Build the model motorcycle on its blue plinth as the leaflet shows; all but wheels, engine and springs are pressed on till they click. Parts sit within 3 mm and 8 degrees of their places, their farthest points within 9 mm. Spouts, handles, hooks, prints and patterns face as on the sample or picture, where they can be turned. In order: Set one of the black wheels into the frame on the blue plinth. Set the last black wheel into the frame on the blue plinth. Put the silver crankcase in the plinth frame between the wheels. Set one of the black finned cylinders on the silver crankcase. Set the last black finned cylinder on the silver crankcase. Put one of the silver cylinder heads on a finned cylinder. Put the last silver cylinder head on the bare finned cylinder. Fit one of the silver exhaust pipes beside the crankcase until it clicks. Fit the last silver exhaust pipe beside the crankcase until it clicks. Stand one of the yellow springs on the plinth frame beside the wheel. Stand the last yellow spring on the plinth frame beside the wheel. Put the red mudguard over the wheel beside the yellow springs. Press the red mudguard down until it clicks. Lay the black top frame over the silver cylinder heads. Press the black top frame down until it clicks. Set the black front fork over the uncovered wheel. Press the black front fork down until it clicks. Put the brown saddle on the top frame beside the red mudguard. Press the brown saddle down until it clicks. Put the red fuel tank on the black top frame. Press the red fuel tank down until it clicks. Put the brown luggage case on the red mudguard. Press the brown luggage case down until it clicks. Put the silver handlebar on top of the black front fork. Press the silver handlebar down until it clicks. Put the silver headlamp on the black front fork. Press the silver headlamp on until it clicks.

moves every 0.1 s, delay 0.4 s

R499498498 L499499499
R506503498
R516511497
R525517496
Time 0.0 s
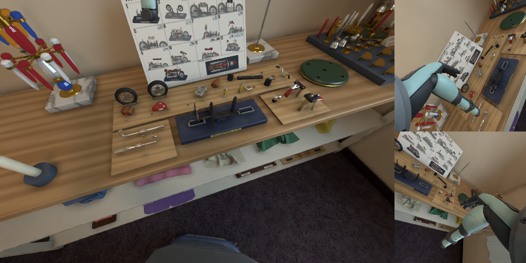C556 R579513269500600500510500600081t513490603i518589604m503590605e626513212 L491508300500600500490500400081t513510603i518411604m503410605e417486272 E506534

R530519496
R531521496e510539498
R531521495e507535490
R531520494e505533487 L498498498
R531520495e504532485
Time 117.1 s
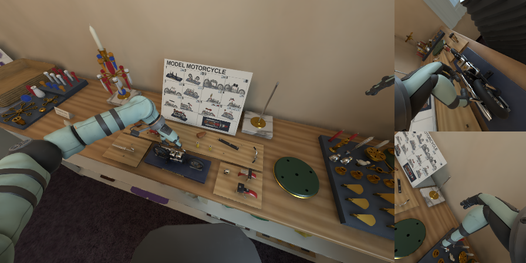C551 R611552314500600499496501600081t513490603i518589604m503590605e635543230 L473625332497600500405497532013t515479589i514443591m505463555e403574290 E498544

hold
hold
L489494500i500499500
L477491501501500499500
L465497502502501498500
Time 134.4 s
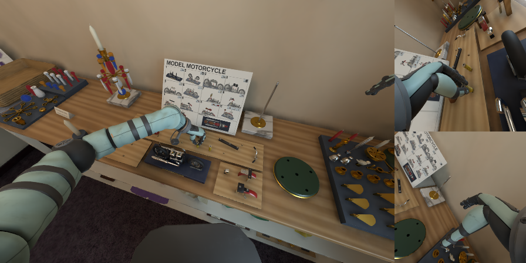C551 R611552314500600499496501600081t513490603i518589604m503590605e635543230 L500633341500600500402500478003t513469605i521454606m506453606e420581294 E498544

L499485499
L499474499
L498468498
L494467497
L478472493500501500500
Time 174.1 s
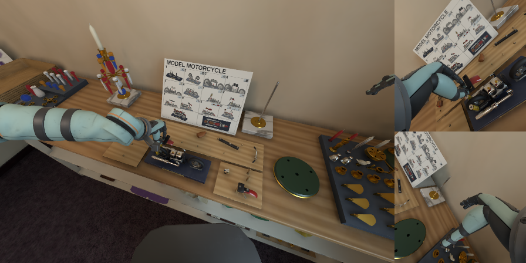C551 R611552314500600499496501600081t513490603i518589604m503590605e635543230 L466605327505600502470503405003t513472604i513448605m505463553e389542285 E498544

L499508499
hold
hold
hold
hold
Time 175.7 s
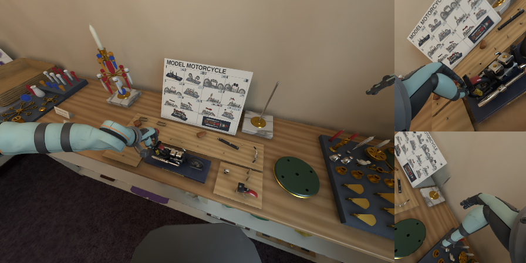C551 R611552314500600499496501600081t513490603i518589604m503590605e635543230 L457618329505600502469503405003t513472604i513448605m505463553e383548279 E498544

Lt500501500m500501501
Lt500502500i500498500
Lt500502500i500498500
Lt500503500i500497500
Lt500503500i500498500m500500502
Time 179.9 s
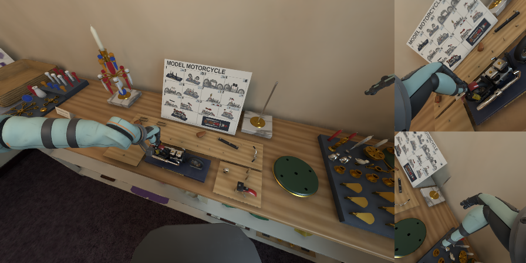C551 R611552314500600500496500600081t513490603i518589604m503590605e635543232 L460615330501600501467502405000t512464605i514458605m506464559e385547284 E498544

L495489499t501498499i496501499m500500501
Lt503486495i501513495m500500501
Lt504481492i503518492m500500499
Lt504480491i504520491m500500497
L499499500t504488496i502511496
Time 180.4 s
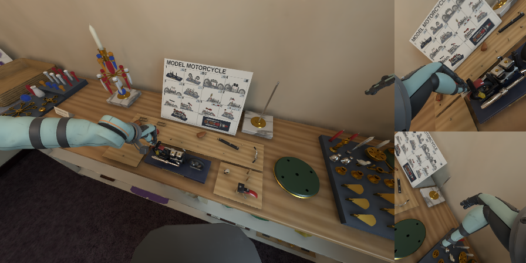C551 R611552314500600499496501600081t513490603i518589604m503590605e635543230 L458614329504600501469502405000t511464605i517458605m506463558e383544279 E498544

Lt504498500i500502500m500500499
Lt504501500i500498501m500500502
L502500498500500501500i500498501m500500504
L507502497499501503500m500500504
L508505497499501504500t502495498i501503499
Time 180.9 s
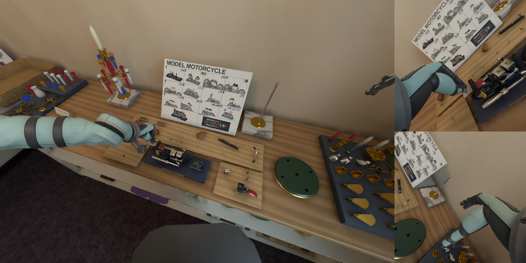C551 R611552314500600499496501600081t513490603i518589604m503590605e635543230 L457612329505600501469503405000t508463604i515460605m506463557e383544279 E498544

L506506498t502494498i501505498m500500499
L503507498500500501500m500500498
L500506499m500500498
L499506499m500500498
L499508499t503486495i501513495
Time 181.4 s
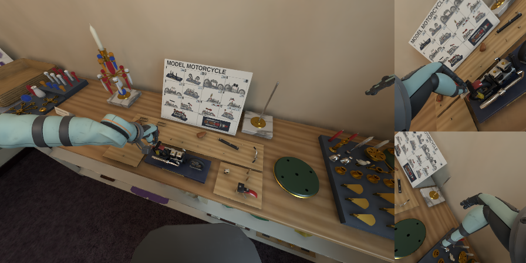C551 R611552314500600499496501600081t513490603i518589604m503590605e635543230 L459614329501600500468501405000t510465604i515457606m506463561e385545281 E498544

L498509499t505477490i504522489m500500498
Lt505473487i504526485m500500497
L498509500t505483492i502517491
Lt505501501i499496501m500500499
Lt508480490i503513492m500500501
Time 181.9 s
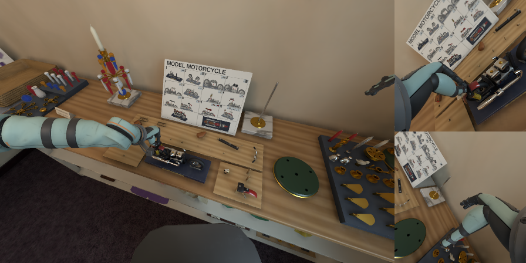C551 R611552314500600500496500600081t513490603i518589604m503590605e635543231 L460616329500600501468501405000t510464604i516458605m506463558e386547283 E498544

Lm500500499
Lt508481490i503515490
Lt505507504i498489505m500501501
Lm500501504
Lt505507503m500501505
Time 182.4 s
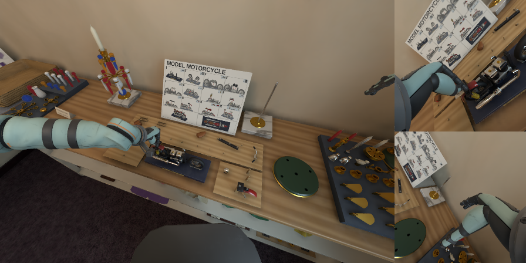C551 R611552314500600500496500600081t513490603i518589604m503590605e635543232 L460616329500600501468501405000t508457601i516468601m506463556e386547284 E498544

Lt506497500i501500499m500500499
Lt505503502i500494501
Li500495501
L497510502i500495502m500501499
L497512502m500501500
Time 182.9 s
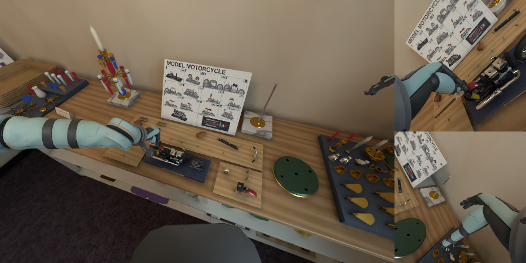C551 R611552314500600500496500600081t513490603i518589604m503590605e635543232 L460616329500600501468501405000t507457602i516467602m506463558e386547284 E498544

L497512501t503502501
L497512502i501496502
Lm500501500
hold
L497511502i501497502
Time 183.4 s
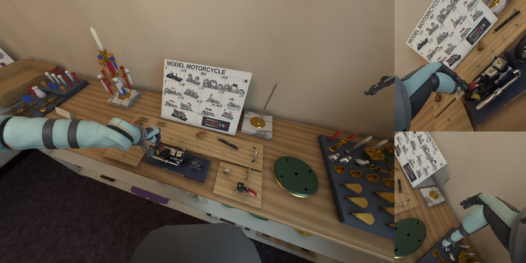C551 R611552314500600500496500600081t513490603i518589604m503590605e635543232 L460616329500600501468501405000t508457602i516465601m505462557e386548284 E498544

L497504502t502507502i501494503m500501501
L497495502t502515503i500487504m500500502
L493489503500500498500t501521503i500480503
L488486501501499495500t501519502i499481502m500501504
L490489498t501511500i499489500
L496495498501499498500t501505500i498496500
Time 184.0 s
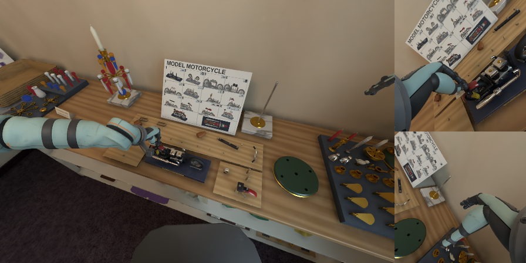C551 R611552314500600500496500600081t513490603i518589604m503590605e635543232 L460616329500600501468501405000t509457602i517464602m505462557e386547284 E498544

Lt502501500
L500500500500500500500
Li498500500
Lt501500500
hold
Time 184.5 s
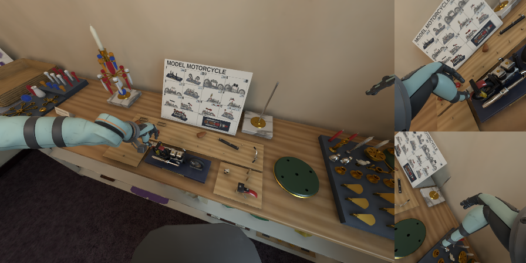C551 R611552314500600500496500600081t513490603i518589604m503590605e636543231 L457612329505600502470503405013t510479605i516443605m505464562e383544279 E498544

L499500498i499500500
Lt501500500
hold
hold
L512498502500501500500
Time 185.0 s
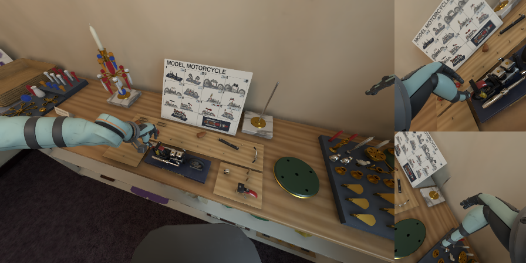C551 R611552314500600499496501600081t513490603i518589604m503590605e635543230 L457612329505600502469503405013t512478605i514443605m505464562e382544278 E498544

L526498504500502500500
L535499506500503500500e526505526
L541499508500504501500e532504529
L543498508500504501500e535505528
L541498507500503500500
L534498505500502500500
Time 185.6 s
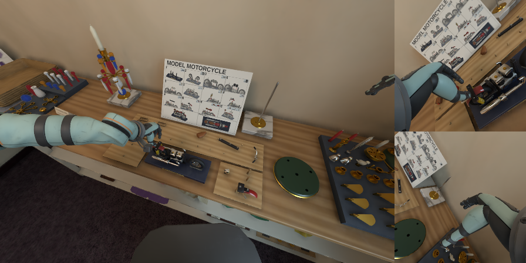C551 R611552314500600499496501600081t513490603i518589604m503590605e636543230 L463612330505600501468503405013t512478605i513443605m505464562e386546283 E498544

L524498503501502500500
L512498501
hold
L499499499
hold
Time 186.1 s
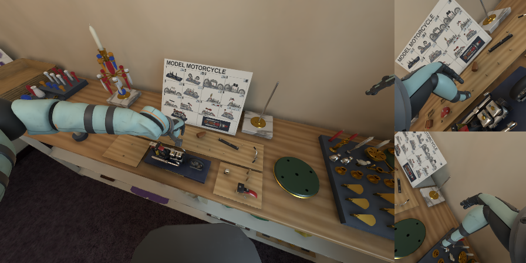C551 R611552314500600499496501600081t513490603i518589604m503590605e635543230 L484612335503600500462501407013t512478605i513443605m505464562e404548296 E498544

hold
Lt500503500i500496501m500500504
Lt500513502i500485502m499498518
Lt500524500i503478500m498480535
Lt500527498i506476498m499456537
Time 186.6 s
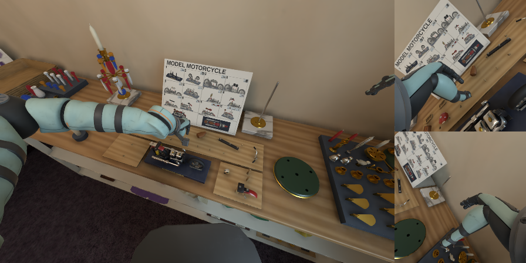C551 R611552314500600499496501600081t513490603i518589604m503590605e635543230 L488612335504600501461502408013t512478605i513443605m505464562e407549298 E498544

Lt501520497i505482497m501451523
Li504490498m502468507
Lt500504499m501484500
hold
L501499500t500498501i501505501m500503500
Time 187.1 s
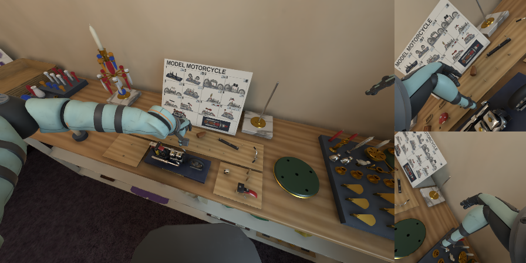C551 R611552314500600499496501600081t513490603i518589604m503590605e635543230 L488612335504600501461502408065t512504605i517417606m504435603e406549298 E498544

L511503502500501500500t500492501i500511501m500511500
L524508504500503501500t500488501i500514501m500512500
L534513506500504501500t500489501i500512500m500512500
L539515507500504500500t500491500i500511500m500512500
L541516507500504500500i500511500m500512500e541513510
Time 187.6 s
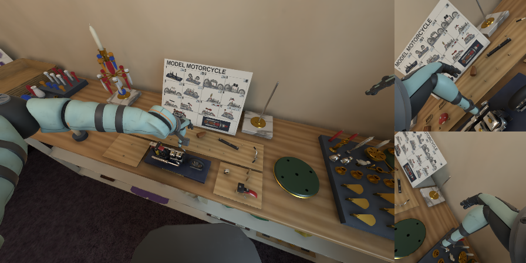C551 R611552314500600499496501600081t513490603i518589604m503590605e635543230 L488612335504600501461502408081t513510604i520412605m505412605e407549298 E498544

L541515507500505501500t500497498i500511500m500512500
L541514507501505500500t500493499i500511500m500511500
L541515507501504500500t500489500i500506500m500505500
L542516507501504500500t500488500i500504500m500504500
L541515506501504500500t500496500m500501499
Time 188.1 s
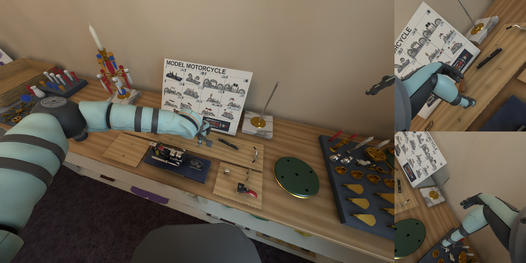C551 R611552314500600499496501600081t513490603i518589604m503590605e635543230 L507620339502600500455501411050t513495605i520432606m505432605e425555304 E498544

L533512505501504500500t500495499i500505499m500505499
L524508504501503500500t500499500i500501500m500501500
L513503502t500496500i500499500
L503500500t500492499i500502499m500502499
Lt500499500i500499500m500499500
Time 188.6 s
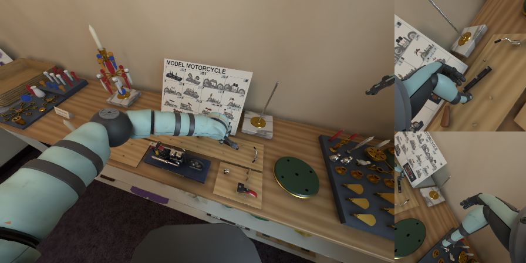C551 R611552314500600499496501600081t513490603i518589604m503590605e635543230 L532630344500600500447500415028t513483604i520443606m505443605e449563304 E498544

Lt500499500
L499498499500500500500
hold
L499503500
L498512501e506505497
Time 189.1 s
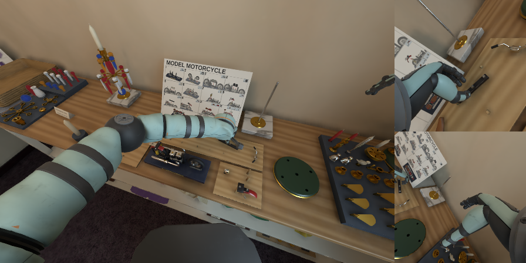C551 R610552314500600499496501600081t513490603i518589604m503590605e635543230 L537632345500600500446500416021t513478604i520444605m505444605e456565302 E498544

L498516501
L498513500
L499508499
L499502499500501500500
hold
hold
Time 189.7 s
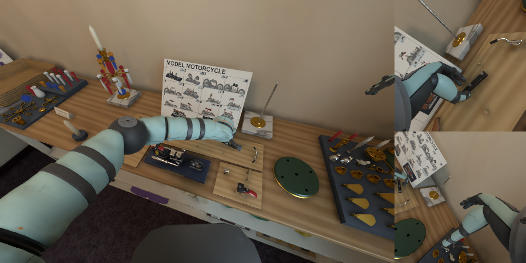C551 R611552314500600499496501600081t513490603i518589604m503590605e635543230 L536637346500600500445500416022t513478604i520443605m505443605e458567301 E498544

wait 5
Lt500496500i500505500m500504500
hold
Li500505500m500505500
Lt500497500i500505500m500505500
Lt499497500i500505500m500505500
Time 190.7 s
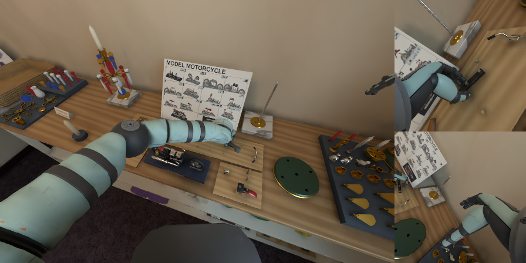C551 R611552314500600499496501600081t513490603i518589604m503590605e635543230 L536639346500600500445500417022t513478604i520443605m505443605e458569300 E498544

Lt499497500i500506500m500505500
Lt499500500i500502500m501500500
Lt501495499i499502499m500501499
Lt501491497i499504498m500503498
Lt501490497
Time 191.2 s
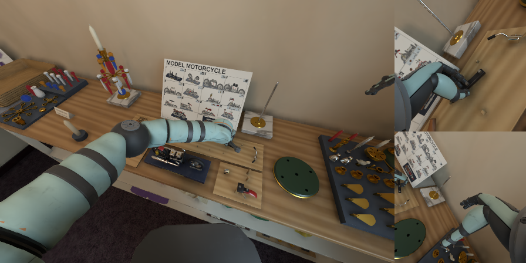C551 R611552314500600499496501600081t513490603i518589604m503590605e635543230 L536639346500600500445500417011t513474604i520451606m505450605e458569300 E498544

Lt501490497i499505498m500505498
hold
hold
L496485498
L491474496500499500500
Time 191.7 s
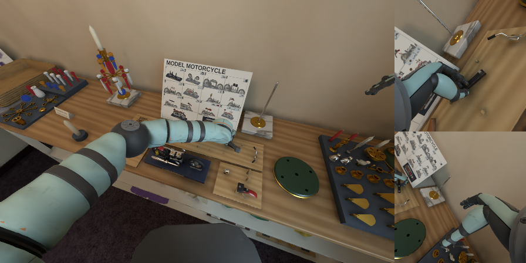C551 R611552314500600499496501600081t513490603i518589604m503590605e635543230 L536639346500600500445500417009t513473604i520452606m506451605e458569300 E498544

L478474490500497500500
L464477483500494500500
L455479481500493500500e455484507
L452482480500493500500e455484503
L452483479499493500500
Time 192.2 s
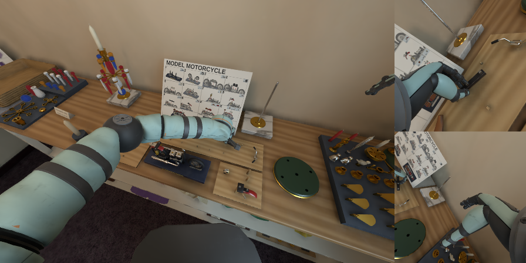C551 R610552314500600499496501600081t513490603i518589604m503590605e635543230 L533633345500600500446500416009t513473604i520452605m506451605e455566302 E498544

L453483479499493501500
L453483480499493501500
L452483480499493501500
L451483479499493501500e459482487
L453484480499494501500e462482485
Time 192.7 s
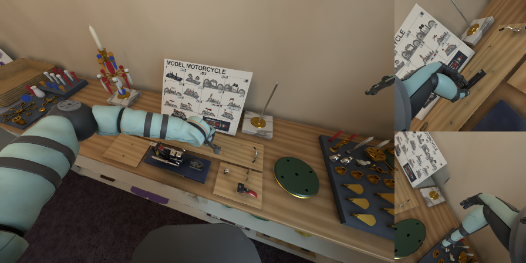C551 R611552314500600499496501600081t513490603i518589604m503590605e635543230 L509623335501600501457501410009t513473604i520452605m506451605e430558304 E498544

L462491484499495501500e470489486
L473499488499496500500t502490497e480495489
L485500493e490499493
L495499497500499501500
L499499499
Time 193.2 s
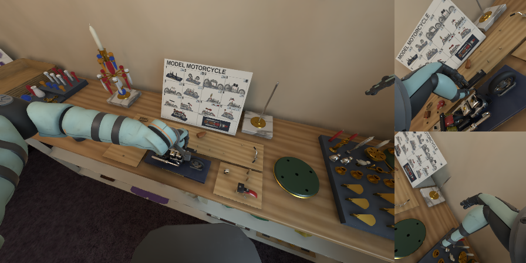C551 R611552314500600499496501600081t513490603i518589604m503590605e635543230 L484614324500600500468500405009t513473604i520452605m506451605e407549298 E498544

hold
L499499499
hold
hold
L499500499
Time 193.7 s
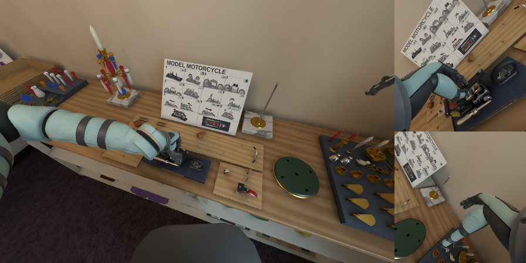C551 R611552314500600499496501600081t513490603i518589604m503590605e635543230 L479615322499600500471500404009t513473604i520452605m506451605e401548295 E498544

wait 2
L499498499
hold
L499500499500501499500
L499503499500503499500
L499505500500503499500
L499505500
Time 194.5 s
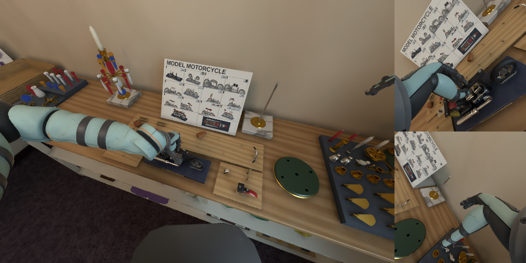C551 R611552314500600499496501600081t513490603i518589604m503590605e635543230 L479615322499600500471500404009t513473604i520452605m506451605e401549295 E498544

L499503499
hold
hold
hold
hold
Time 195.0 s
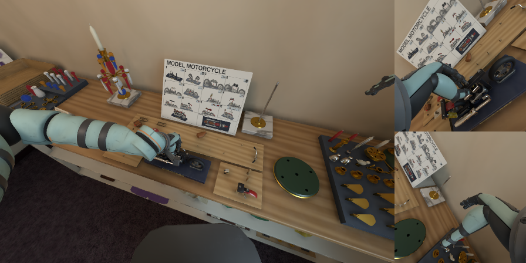C551 R611552314500600499496501600081t513490603i518589604m503590605e635543230 L479618322501600499468500405009t513473604i520452605m506451605e400551294 E498544

hold
hold
L500498499
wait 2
Lt501493498i500503499m499503499
Lt500498500i500501500m500501500
Lt500501500i500499500m500499500
Lt500501500i500499500
Lt500501500i500498500m500498500
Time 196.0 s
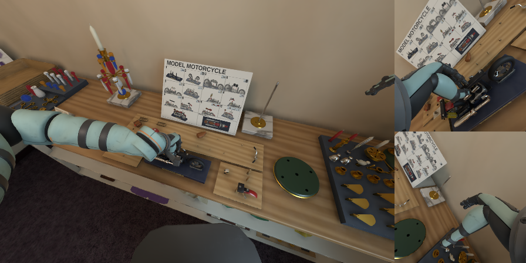C551 R611552314500600499496501600081t513490603i518589604m503590605e635543230 L479618322501600500468500405009t513473604i520452605m506451605e400551294 E498544

Lt500502500i500497500m500497500
hold
Li500498500m500498500
Lt500499500i500497500m500498500
Lt500499500m500498500
hold
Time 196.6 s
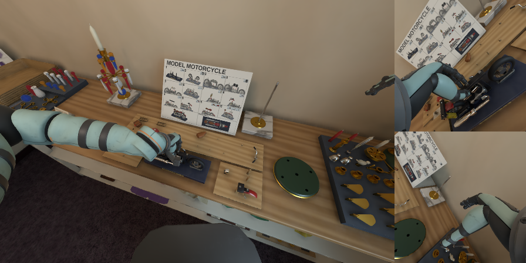C551 R611552314500600499496501600081t513490603i518589604m503590605e635543230 L479618322501600500468500405014t513476605i520449606m506449605e400551294 E498544

hold
L499498499
L499493499
L499489499
L499487499
L499488499
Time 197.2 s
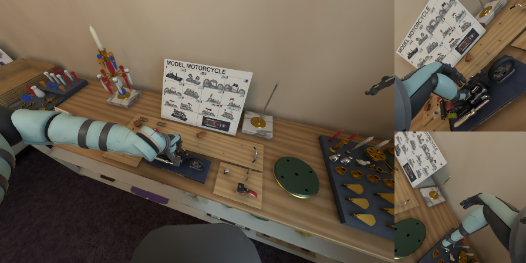C551 R611552314500600499496501600081t513490603i518589604m503590605e635543230 L479618322501600499468500405018t513476605i520445606m506446605e400551294 E498544

L499492499
hold
hold
hold
L498499499t500495500i500506500m500505500
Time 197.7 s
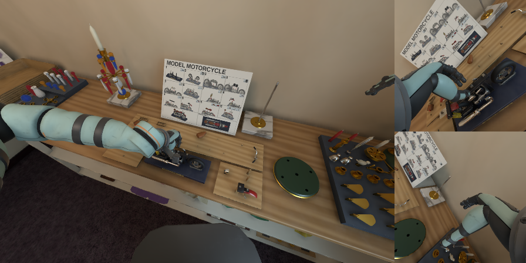C551 R611552314500600499496501600081t513490603i518589604m503590605e635543230 L479613322501600500468500405018t513476605i520445606m506446605e400548294 E498544

L497500499
L497501499t500495500i500506500m500505500
L497501499t500495500i500506500m500505500
L497501499t500495500i500506500m500505500
L498501499t500495500i500506500m500506500
L498504499t500495500m500505500
L499507499t500496499i499504499m499502499
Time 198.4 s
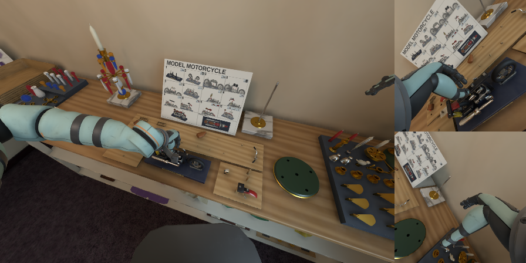C551 R611552314500600499496501600081t513490603i518589604m503590605e635543230 L479613322501600500468500405008t513471605i520451606m506450605e399548293 E498544

L499509499t501488495i498507497m499506497
L499509499t501488496i498505498
L498513499500500501500t501491497i499506498m500504499
L498516499i499505498m500502499
L498517499
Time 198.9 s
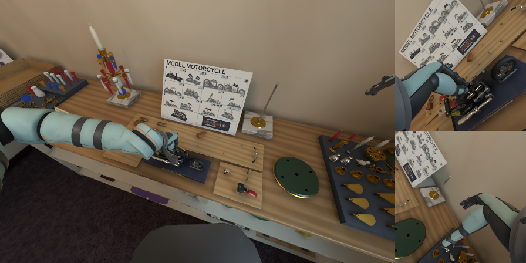C551 R611552314500600499496501600081t513490603i518589604m503590605e635543230 L478616322501600500468500405000t513466605i520458606m506457605e399549293 E498544

hold
hold
hold
L498507499t502488496i499503499m500502500
L500499499498500500500t502487496
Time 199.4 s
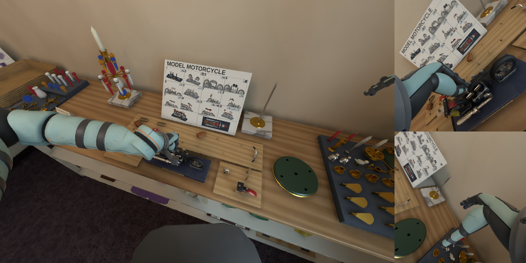C551 R611552314500600500496500600081t513490603i518589604m503590605e635543232 L478617324500600501468501405000t512466605i520461604m505460604e399551295 E498544

L502492499t502486495m500503498e502491502
L503486498t502485494i498504498m499503498e502489502
L502487497t501494498i499499500m500501500e501491501
Lt501491497i498502499m499503499
Lt502485495i498506498m499506497
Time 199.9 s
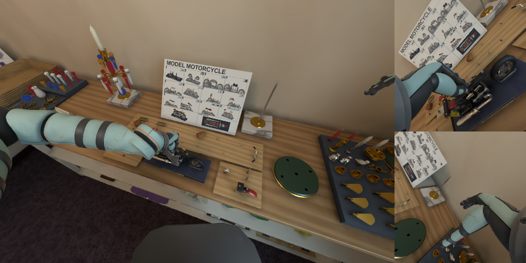C551 R611552314500600499496501600081t513490603i518589604m503590605e635543231 L478616323500600500468500405000t512466605i520462604m505461604e399550294 E498544

L499499500t502484494i498507497m499507496
Lt501488495i498506497m500505497
Lt501493497i498504498m501503498
Lt501491496i498506498m500504498
Lt501494498i499504499m500503499
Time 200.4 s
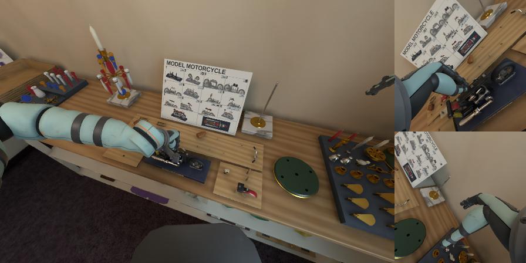C551 R611552314500600500496500600081t513490603i518589604m503590605e635543230 L479612322500600499468499405000t513463604i520458605m505459605e400547294 E498544

Lt500499499i500502499m499500500
Lt500501499i500501499
Lt500500499
Lt501497499
Lt501496499
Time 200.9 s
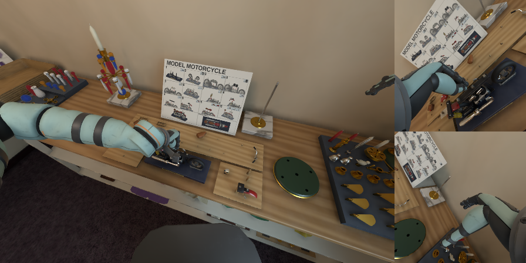C551 R611552314500600499496501600081t513490603i518589604m503590605e635543230 L479612322500600499468499405000t513462604i521458606m505459605e400547294 E498544

L507497495t501500500i501496501m500497501
L518494489t500512501i503486502m500486502
L529496483t500522500i501475501m501477501
L538502478t500522500i500475500m501478500
L543505476i499483499
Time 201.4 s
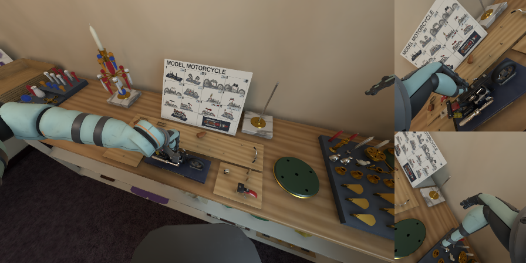C551 R611552314500600499496501600081t513490603i518589604m503590605e635543230 L480612322500600499468499405000t512464604i520460605m504459605e400547294 E498544

L543505476i499493498m500495499
L542506475
L542506475t500501500i499500499e552506508
L543505475
L543505475t500499500
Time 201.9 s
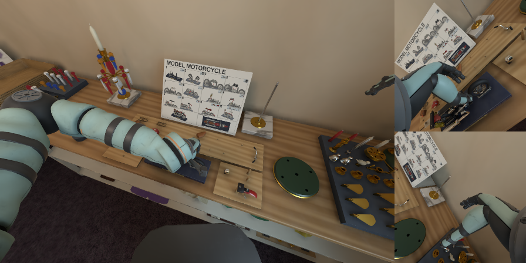C551 R611552314500600499496501600081t513490603i518589604m503590605e635543230 L499613312500600499468499405041t512487604i521433606m505433606e417550302 E498544

L543505476
L542505476
L536505479501499499500
L528505483
L516503489
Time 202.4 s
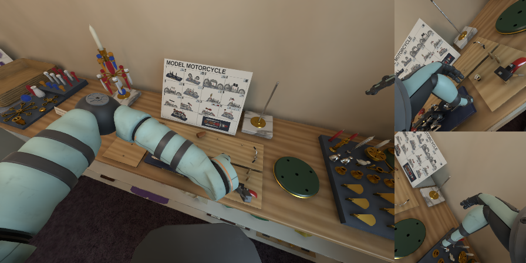C551 R611552314500600499496501600081t513490603i518589604m503590605e635543230 L523617299500600499468499405043t512489604i520433605m505433605e446554306 E498544

hold
L499498499
hold
L499499499
L499505499500501500500
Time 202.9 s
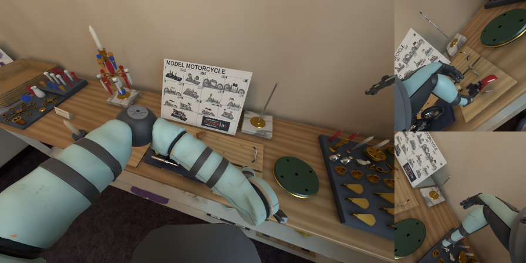C551 R610552314500600499496501600081t513490603i518589604m503590605e635543231 L539620290500600500469500405042t512488604i520433605m505433605e466557301 E498544

L499514499
L499516499
L499513499
L499507499500501500500
L499502499
